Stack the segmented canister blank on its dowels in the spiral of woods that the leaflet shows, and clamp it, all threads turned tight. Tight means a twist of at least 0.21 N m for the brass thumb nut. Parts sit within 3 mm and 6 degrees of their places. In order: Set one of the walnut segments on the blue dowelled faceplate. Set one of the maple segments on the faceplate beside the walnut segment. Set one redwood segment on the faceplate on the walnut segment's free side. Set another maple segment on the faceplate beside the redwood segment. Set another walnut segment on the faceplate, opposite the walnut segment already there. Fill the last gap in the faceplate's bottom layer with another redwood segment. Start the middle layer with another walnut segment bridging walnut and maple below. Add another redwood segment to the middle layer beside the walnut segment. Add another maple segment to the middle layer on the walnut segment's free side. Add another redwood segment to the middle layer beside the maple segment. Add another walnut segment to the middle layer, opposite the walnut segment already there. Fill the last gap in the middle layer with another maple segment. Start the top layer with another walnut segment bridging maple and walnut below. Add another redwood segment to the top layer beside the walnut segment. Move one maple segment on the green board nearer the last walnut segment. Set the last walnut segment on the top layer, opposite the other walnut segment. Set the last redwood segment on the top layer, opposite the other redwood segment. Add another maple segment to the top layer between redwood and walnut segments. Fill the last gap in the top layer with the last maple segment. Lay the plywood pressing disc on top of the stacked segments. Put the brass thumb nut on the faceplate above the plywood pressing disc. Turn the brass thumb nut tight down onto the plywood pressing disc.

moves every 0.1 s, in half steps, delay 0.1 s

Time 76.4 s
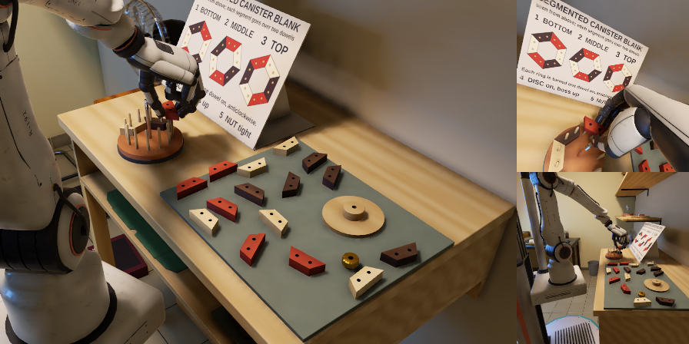C534 R453637512494599516593500538022t521544676i533587678m509587678r486560580l469559573e424535390

R502510499
R502508499
R502508499
R502510499
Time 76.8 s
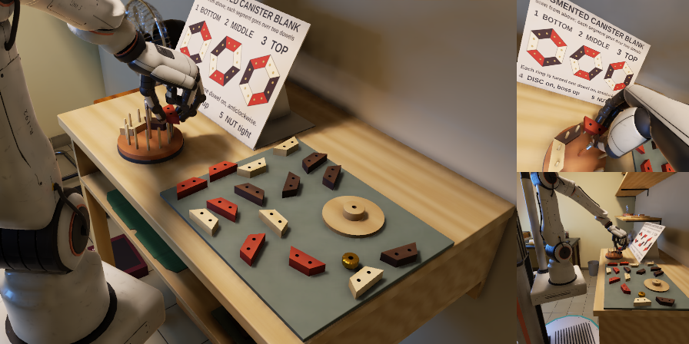C534 R453640512494599516593500538022t521544676i533587678m509587678r486560580l469559572e424535391

R500510497
R500508497
R502508499
R503510497
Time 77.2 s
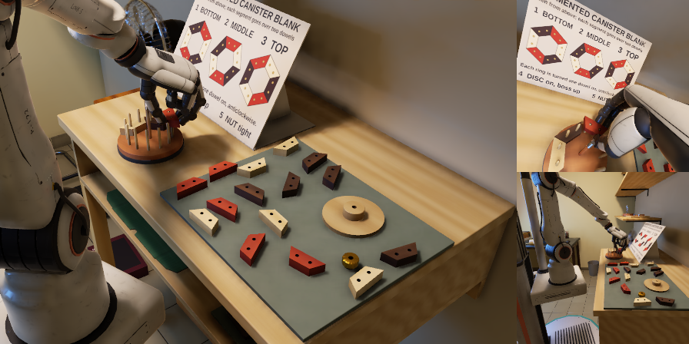C534 R453642512494599516593500538022t521544676i533587678m509587678r486560580l469559572e424535392

R503510497
R502510499t500509498i500496499
R500512497
R500510497
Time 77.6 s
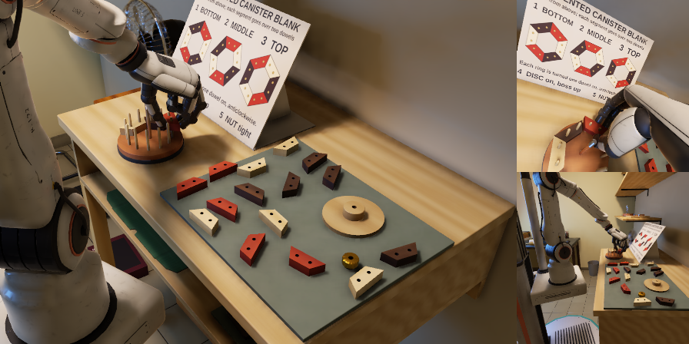C534 R453645512494599516593500538022t522544677i534587678m509587678r486560580l469559572e424535393

R502510499
R502510499
R502508499t499508498
R500508497
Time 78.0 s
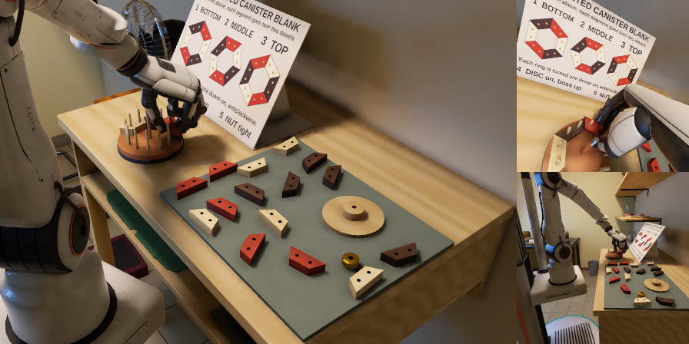C534 R453647512494599516593500538022t521544677i534587678m509587678r486560580l469559573e424535394

R500510497t500508498m500497498
R503512497
R503510497
R500510497
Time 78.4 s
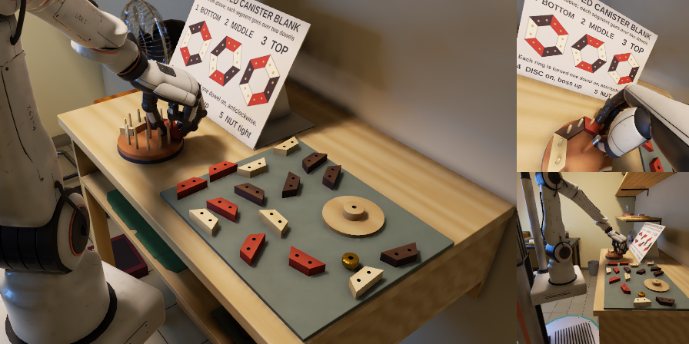C534 R453649512494599516593500538022t521544677i534587678m509587677r486560580l469559573e424535396

R500508497t500510498m500496499
hold
Ri499495499
hold
Rt500508498i499496499
Rt500505499i500498499m500498499
Rt500501500i500499500m500499500
R502498499t500499500i500501500m500501500
Rt500499500i500502500m500502500
R502482499t500498500i500502500m500503500
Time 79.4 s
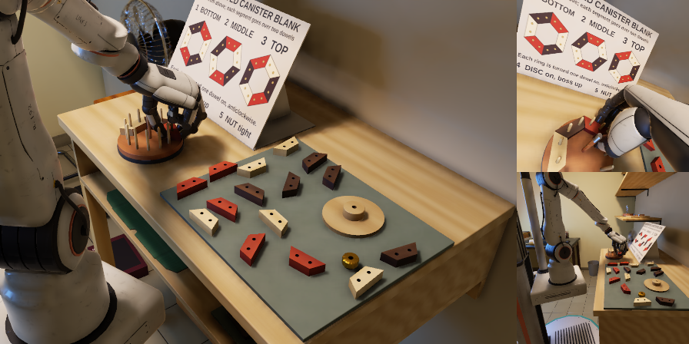C534 R453650512494599516593500538024t521543677i534588679m509588678r486560580l469559572e424535396

R502454499t500498500i500503500m500503500
R502424499t500496500i500506500m500505500r500498503l500499502
R502404499r500497509l500499505
R512400490498504501500i500503500r500500507l500498504
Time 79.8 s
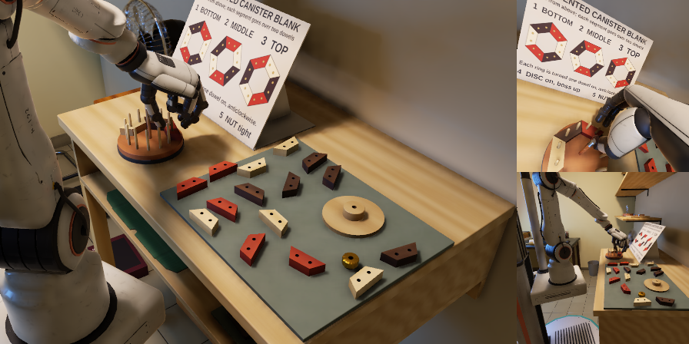C534 R453641512494598516593500538031t521540677i534592678m509592678r486560580l469559573e424535391

R535414470498512501500r500499504l501498507
R557440450500518500500r500500503
R572474437500524500500l500501504
R582494429499526498500r500500503l501500503
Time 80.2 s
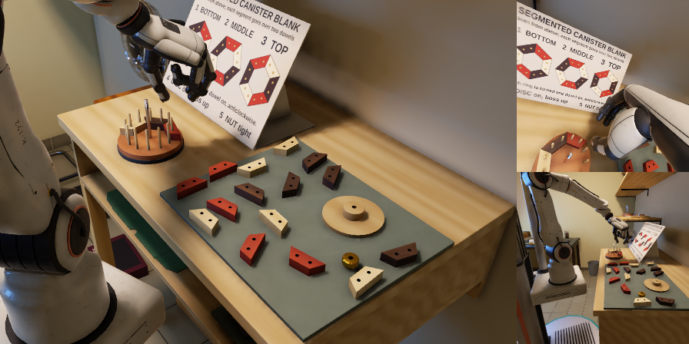C534 R462623504495598517596500528035t521538677i534595678m509594678r486558589l469556581e422536379

R585504424499528498500r500500503
R585510421499528498500r500500503
R581516422499528498500r500499502l500499501
R578518422497528497500t500501500
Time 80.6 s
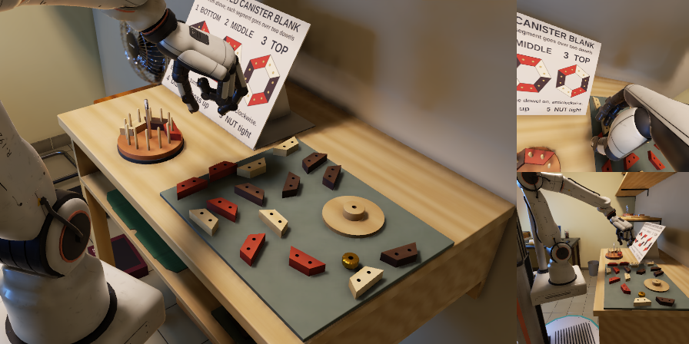C534 R480624488498598518600501509035t521538677i534595678m509594678r486558593l470556584e416538373

R576518420497528497500
R577518417497530497500
R575520416497530497500
R574520414496528498500
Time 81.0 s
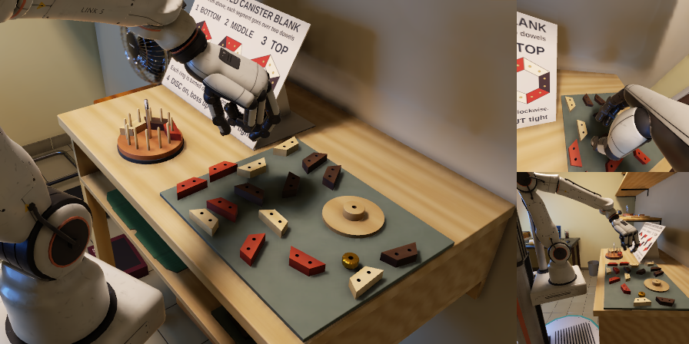C534 R496628471501598518599501488035t521539677i534595678m509594678r486557593l469555585e410539373

R573520413499528498500
R569520411499530498500
R567520410497530497500
R566518411496528495500
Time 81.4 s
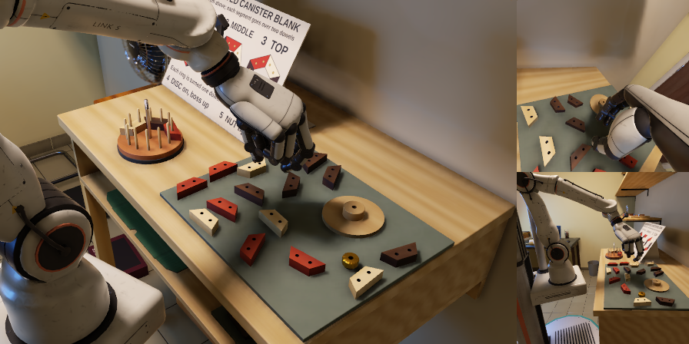C534 R511632452504598517595502468034t521539677i534595678m509594678r486557593l469555585e406538378

R563520408497528497500
R560520408497528497500
R561518405496528498500
R561518405496528498500
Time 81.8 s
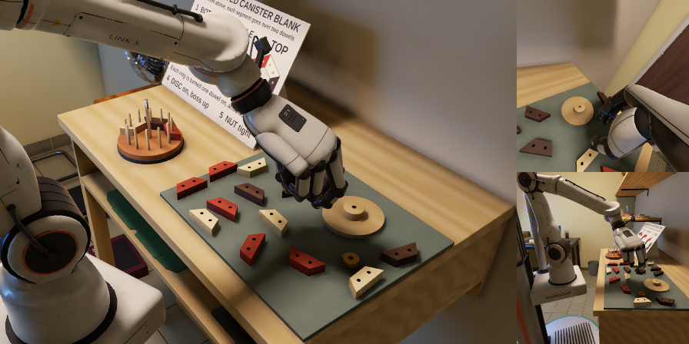C534 R525636432508598516587501450034t521539677i534595678m509595678r486557593l469555585e407537385

R558518405497530497500
R553520406497528497500
R551522413497526497500
R542528429496522498500
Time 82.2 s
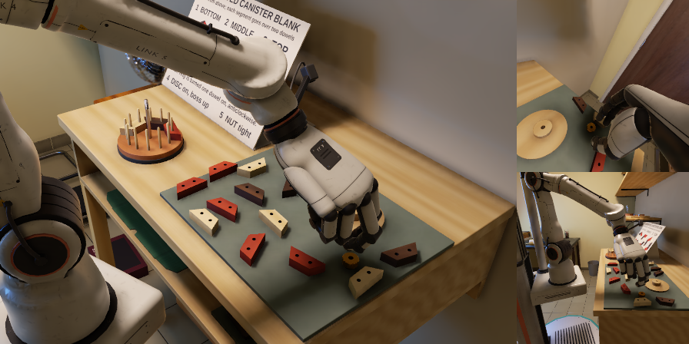C534 R536639414510599514577501436034t521539677i534595678m509595678r486557593l469555585e412536391

R527536452496514498500
R513532475497508497500
hold
R499504498
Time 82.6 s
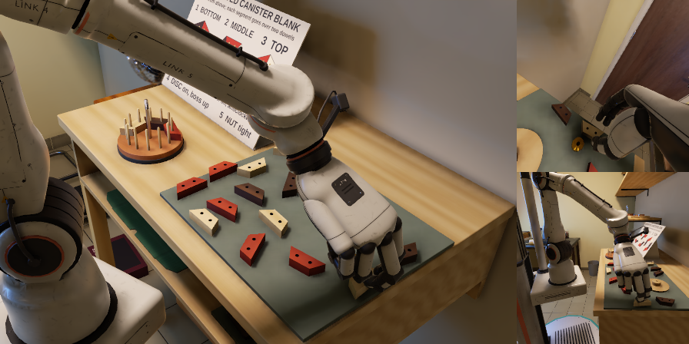C534 R542646403512599512569501428034t521539677i534595678m509595678r486557593l469555585e420535394

hold
R500500500
hold
hold
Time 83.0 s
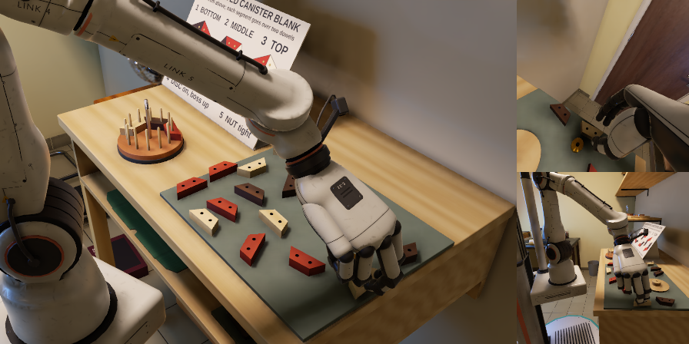C534 R543646403512599511569500427034t521539677i534595678m509595678r486557593l469555585e420535394

R498500501
hold
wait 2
R498508501
R497516503
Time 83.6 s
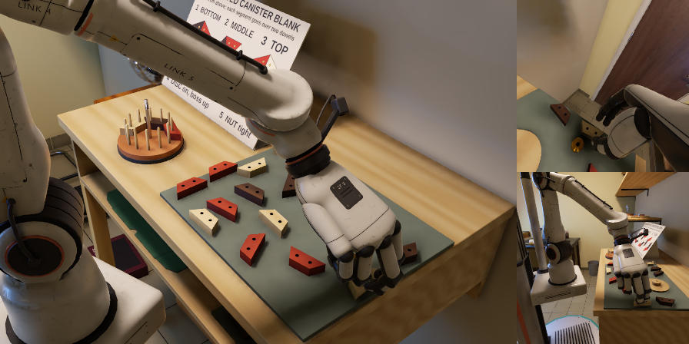C534 R542647403513599511569500427034t521539677i534595678m509595678r486557593l469555585e420535394

R497524503
R498526501t500504500i500496500m500497500
R500522500t500506500i500493500m500495500
R499516498t500506500m500495500
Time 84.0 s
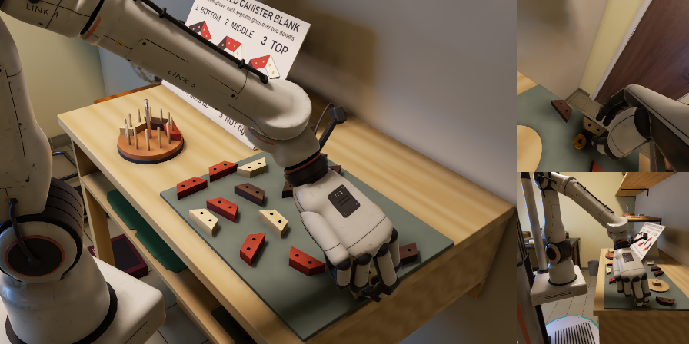C534 R542651404512599511569500427033t521540677i534594678m509594678r486557593l469555585e423535395

R499508498t500501500i499498500m500499500
Rt500505498i499497499m500498499l501500499
Rt501510497i499494498m499496498r500501496l501501497
Rt501513496i499493498m499494498r500500496l501501496
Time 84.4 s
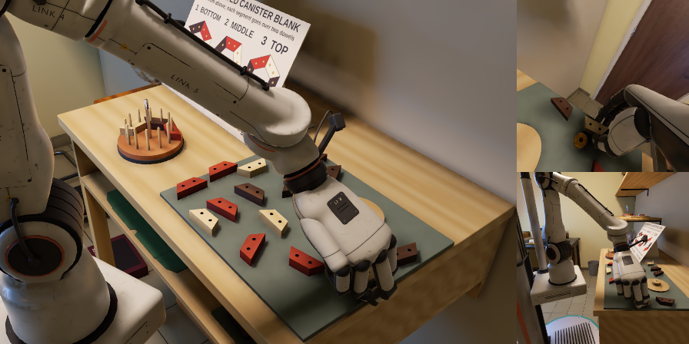C534 R542653403513599511569500427024t521544677i534589678m509590678r486557593l470555584e424535395

R500494500t501514497i499493498m499494498r500500496l501501496
R497470503i499492498m500494498r500500496l501501496
R492442509r500500496
R472434529t501512496i499493498r500501496l500501497
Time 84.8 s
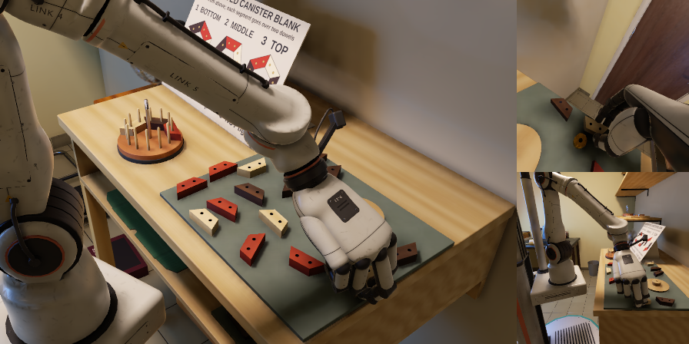C534 R542649404513599511569500427021t521546677i534588678m509589677r486557587l470557579e420535394

R448442550500498503500t501511497i499494498m500495498r500501496l500501497
R431460567t501509497r499501496l500501497
R425474576501496502500i499495498m500496498r499501496l500501497
R424482577501496502500l500501497
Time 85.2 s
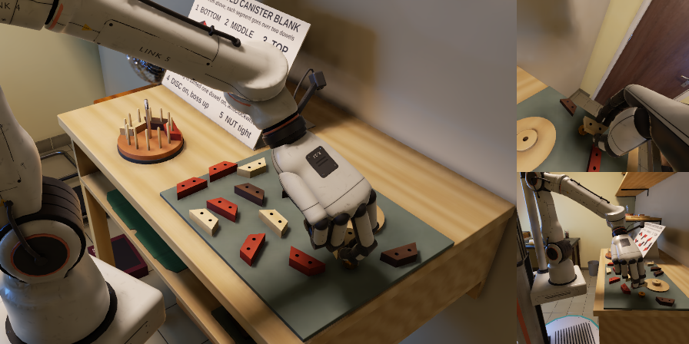C534 R532639413513599511569499427021t521546676i534588678m509589677r486558583l470558575e411536389

R422482578500496503500t501512497i499494499m499495499r500502498l500501498
R424482580t501513496i499493498m499494498
R424484577503496503500t501514496r500502499
R424482577r499502499
